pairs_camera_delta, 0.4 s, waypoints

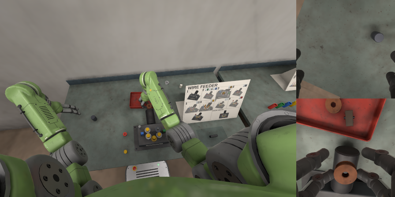R 3 37 804, 0 53 85, 95 -25 16, 47, tips 18 -31 147, 18 31 147, -18 23 147, -18 -24 147. L -473 112 660, 0 53 85, 80 -51 32, 126, tips 18 74 147, 18 -74 147, -18 -74 147, -18 74 147. Base. Head -8 58. Camera 825, 0 -53 -85

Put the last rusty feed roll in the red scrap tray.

R: position x=+0 y=-1 z=+0 grip=-1 thumb thumb_x=+0 thumb_y=+0 thumb_z=+0 index index_x=+0 index_y=+0 index_z=+0 middle middle_x=+0 middle_y=-19 middle_z=-7 ring ring_x=+0 ring_y=+19 ring_z=-6 | L: position x=+0 y=-1 z=+1 rotation rx=+0.0 ry=+0.0 rz=+0.0 | base forward=+86 left=+20 turn_left=+0.0 | head pan=-0.1 tilt=-0.2
